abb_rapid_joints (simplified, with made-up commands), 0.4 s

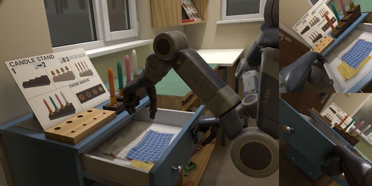R joints 44 33 -142 100 -39 -82 103, 335 -11 669, 36 5 -93, 92 12 37, 13, tips 15 32 125, 23 61 126, 6 60 125, -10 41 66, -22 40 59. L joints 48 24 -46 119 22 -95 2, 457 213 862, 3 -1 -100, -99 17 -3, 60, tips 15 -9 125, 23 -84 126, 6 -84 125, -10 -40 66, -21 -39 60. Torso joints 505. Base. Camera 137 786 1121, 47 -83 -29, -88 -47 -8
T_ROB_R: MoveAbsJ [43.8,32.9,-141.7,100.4,-39.2,-81.7,103.2], v10, fine, tool0;
T_ROB_R: g_MoveTo 13.0;
T_ROB_R: Set_thumb [15.2,32.4,124.7];
T_ROB_R: Set_index [23.5,61.1,125.7];
T_ROB_R: Set_middle [6.2,59.7,125.3];
T_ROB_R: Set_ring [-9.9,40.5,66.1];
T_ROB_R: Set_little [-21.8,39.6,59.1];
T_ROB_L: MoveAbsJ [47.9,23.8,-46.0,119.2,22.1,-94.8,2.2], v10, fine, tool0;
T_ROB_L: g_MoveTo 59.8;
T_ROB_L: Set_thumb [15.1,-9.4,124.6];
T_ROB_L: Set_index [23.5,-84.4,125.6];
T_ROB_L: Set_middle [6.4,-84.2,125.2];
T_ROB_L: Set_ring [-9.7,-40.0,65.9];
T_ROB_L: Set_little [-21.1,-39.1,59.6];
Set_torso [505.1];
Set_base [0.0,0.0,0.0];

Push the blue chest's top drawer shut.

T_ROB_R: MoveAbsJ [43.3,33.3,-137.9,98.0,-39.2,-78.7,102.8], v80, fine, tool0;
T_ROB_R: g_MoveTo 14.7;
T_ROB_R: Set_thumb [15.3,32.5,124.8];
T_ROB_R: Set_index [23.5,61.0,125.7];
T_ROB_R: Set_middle [6.2,63.7,125.3];
T_ROB_R: Set_ring [-9.9,40.4,66.5];
T_ROB_R: Set_little [-21.4,39.6,58.7];
T_ROB_L: g_MoveTo 59.6;
T_ROB_L: Set_thumb [15.2,-9.0,124.6];
T_ROB_L: Set_index [23.5,-84.6,125.6];
T_ROB_L: Set_middle [6.3,-84.3,125.2];
T_ROB_L: Set_ring [-9.8,-40.0,65.8];
T_ROB_L: Set_little [-21.6,-39.2,59.6];
Set_base [0.1,-0.1,0.0];
